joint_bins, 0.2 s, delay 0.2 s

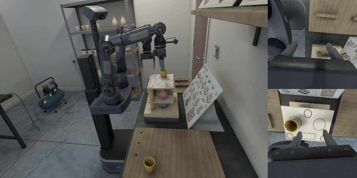R joints -5 14 3 68 -21 98 1, 458 -281 336, 3 0 -100, 8 -100 0, 64. L joints -45 16 -7 98 -9 75 -54, 354 22 236, -1 -10 -99, 100 -9 0, 90. Torso joints 512. Base. Camera 431 -1169 644, -16 88 -45, 99 12 -12

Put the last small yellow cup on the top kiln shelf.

147 123 116 139 133 108 113 149 128 128 128 128 128 128 128 209 128 128 128 128
